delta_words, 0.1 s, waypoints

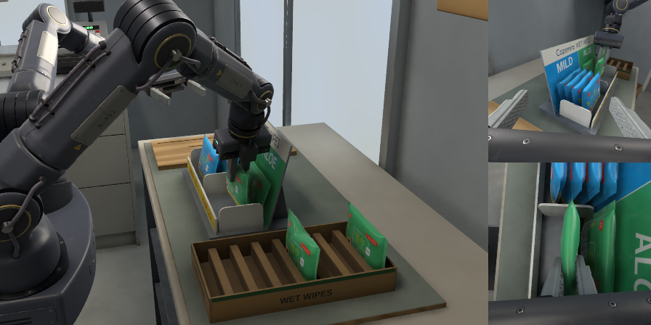R -23 485 1106, -14 93 35, 92 -1 38, 15. L -169 409 1470, 66 19 -72, -74 0 -68, 110. Base. Camera 611, -1 38 92, 100 2 0

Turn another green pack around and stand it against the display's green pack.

R right 4 down 21 away 1 cw 1 close 2 L right 0 tipaway 0 B500500500
